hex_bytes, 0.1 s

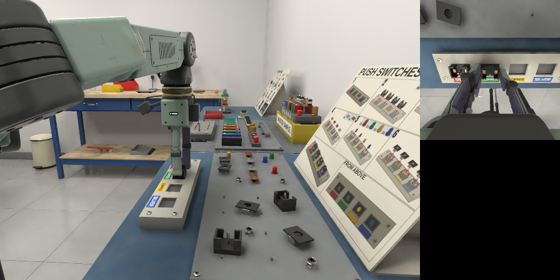R -71 202 577, -1 100 0, -7 0 -100, 37. Base. Camera 246, 0 25 97, 100 0 0

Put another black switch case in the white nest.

801801809800800800CCD800800800
